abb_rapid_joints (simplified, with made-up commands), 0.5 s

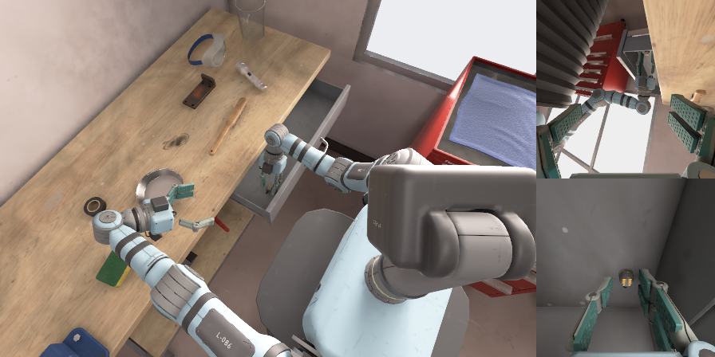R joints 21 17 74 36 -100 -94, 396 -246 759, -4 34 -94, -100 -5 3, 40. L joints 67 -5 22 57 -112 -88, 454 -11 1004, -45 -76 -47, 89 -38 -23, 120. Torso joints 362. Camera 121 132 1741, 27 -36 -89, -85 -52 -4
T_ROB_R: MoveAbsJ [20.9,17.0,74.4,35.7,-99.5,-94.2], v10, fine, tool0;
T_ROB_R: g_MoveTo 40.1;
T_ROB_L: MoveAbsJ [67.3,-5.3,22.0,57.3,-112.3,-87.9], v10, fine, tool0;
T_ROB_L: g_MoveTo 120.0;
Set_torso [362.2];

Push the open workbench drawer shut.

T_ROB_R: MoveAbsJ [16.6,24.6,102.4,47.0,-109.1,-80.1], v300, fine, tool0;
T_ROB_L: MoveAbsJ [67.3,-5.3,21.9,57.3,-112.2,-88.0], v10, fine, tool0;
